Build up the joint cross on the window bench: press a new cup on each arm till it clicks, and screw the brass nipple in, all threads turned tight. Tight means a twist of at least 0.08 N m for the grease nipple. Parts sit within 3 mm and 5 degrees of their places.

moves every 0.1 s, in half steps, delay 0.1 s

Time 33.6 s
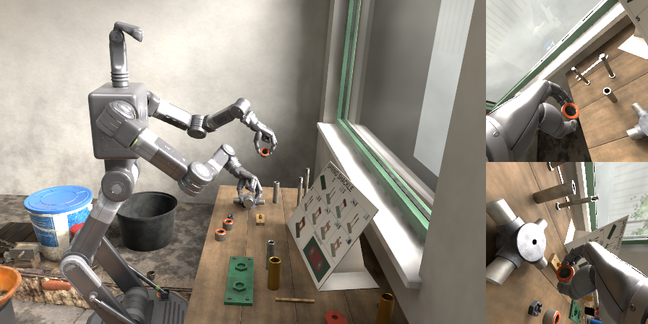C519 R511665612502579438600495496033t514521624i524568625m506570624r490543556l478542551e462627568 L528630668505600506400505496034t515480624i524431625m506431625r490457556l478458551e448617713

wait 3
R502502502 L502504502
hold
R502502504
hold
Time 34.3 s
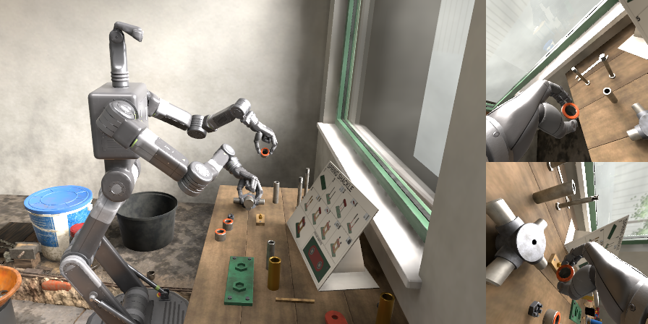C519 R511666612502579439600495496033t514521624i524568625m506570624r490543556l478542551e462627568 L528631668505600506400505496034t515480624i524431625m506431625r490457556l478458551e448617713

hold
Rt502522494
R500512504498500500500
R501530506496500500500e501500510
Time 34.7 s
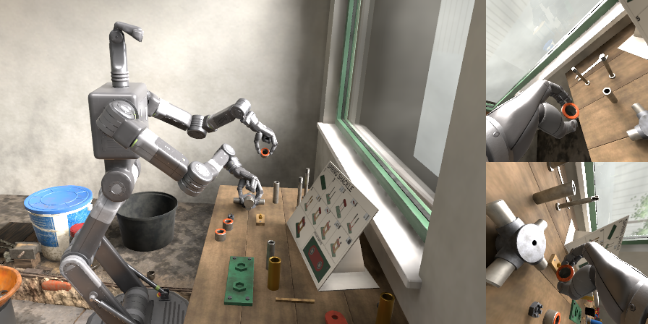C519 R511666612502579439600494496033t514521624i524568625m506570624r490543556l478542551e462627568 L528631668505600506400505496034t515480624i524431625m506431625r490457556l478458551e448617713

R499546510494500501500
R501552512492502501500
R500546518
R500534520496500500500
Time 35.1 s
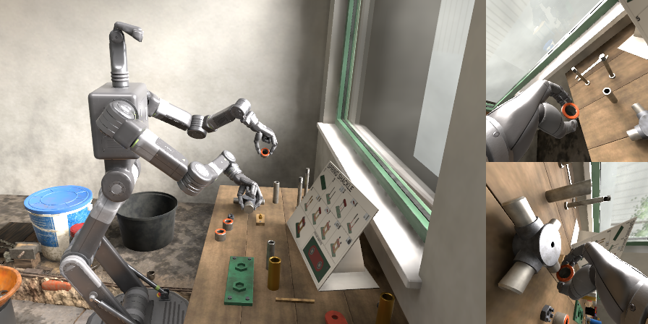C519 R511674613501576435600495495033t514521624i524568625m506570624r490543556l478542551e461628571 L528631668505600506400505496034t515480624i524431625m506431625r490457556l478458551e448617713

R500520522
R502508520
R502502522 Lt500477494m501512495
R502500524
